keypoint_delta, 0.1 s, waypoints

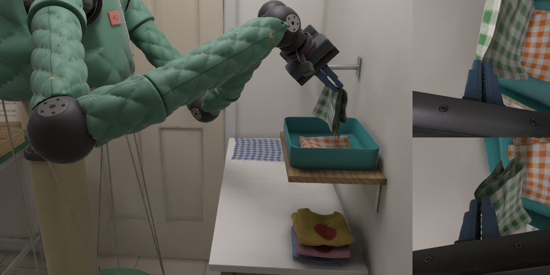R 305 220 950, 70 68 21, -71 70 7, 4. L 317 213 1087, 63 67 -38, -70 71 8, 2. Base. Camera 1477, -1 34 94, 100 2 0

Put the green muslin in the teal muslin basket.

R531522495494507503500500502 L531524495496506503503500503 B500500500
